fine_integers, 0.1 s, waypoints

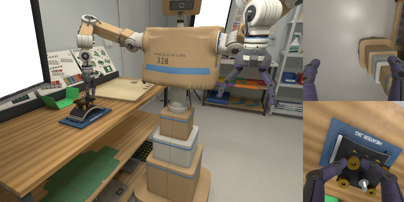R 260 -453 127, 0 0 -100, 94 34 0, 20, tips 0 -19 146, 0 18 146. L 389 332 284, 0 0 -100, 0 -100 0, 126, tips 0 75 146, 0 -74 147. Base. Camera 976 291 485, -83 -41 -38, -43 90 -2
25999,-45257,12735,-17986,-25741,-46,1967,0,-1850,14554,0,1777,14602,38884,33243,28441,31410,10,-35,12610,0,7455,14602,0,-7402,14656,0,0,0

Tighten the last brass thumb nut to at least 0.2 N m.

26000,-45330,12680,-21769,-22725,-61,532,0,-1528,14450,0,1298,14511,38893,33231,28430,31404,10,-19,12610,0,7456,14602,0,-7402,14656,39,-1,0
